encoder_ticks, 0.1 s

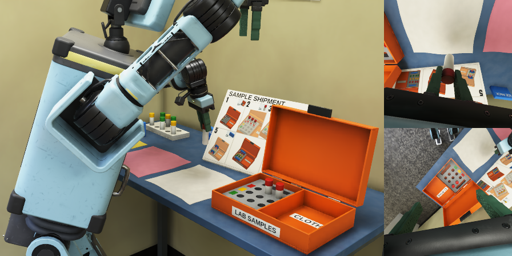R joints 153 9 -89 62 -53 115 -118, 429 -45 534, 0 0 -100, 0 100 0, 110. L joints 91 60 -65 139 76 -104 91, 375 258 186, 24 9 -97, -31 95 1, 24. Torso joints 465. Base. Camera 93 -1263 636, 15 95 -28, 99 -15 2
3787,2148,1037,2754,1448,3359,710,110,3086,2725,1310,3624,2914,860,3087,24,465,0,0,2048

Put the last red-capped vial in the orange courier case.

3785,2149,1037,2756,1448,3357,711,110,3138,2627,1244,3574,2903,879,3052,14,465,0,0,2048
